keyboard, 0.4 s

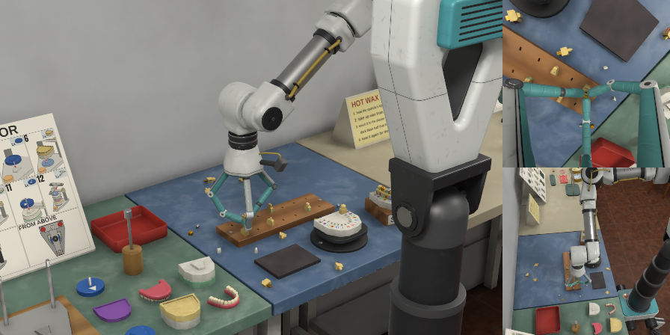R -22 848 1517, 0 100 0, -77 0 -63, 6, tips 0 -9 167, 8 4 167, -9 5 167. Base. Camera 869, 0 42 91, 100 1 0

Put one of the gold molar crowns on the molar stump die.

> f3 x6
